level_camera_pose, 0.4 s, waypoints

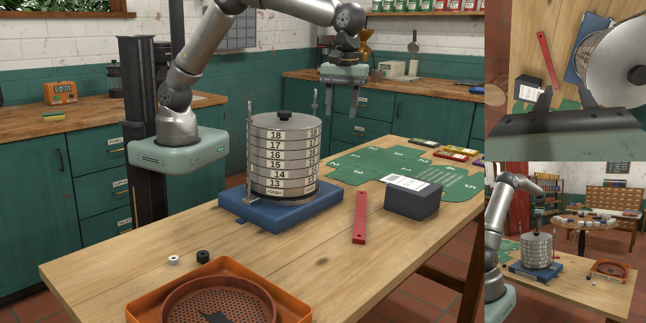R 252 225 1011, -1 100 0, -91 -1 42, 50. Base. Camera 512, 0 34 94, 100 0 0
R563556503499600500409499542050 B500500500

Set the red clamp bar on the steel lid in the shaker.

R579579496500600500405500530050
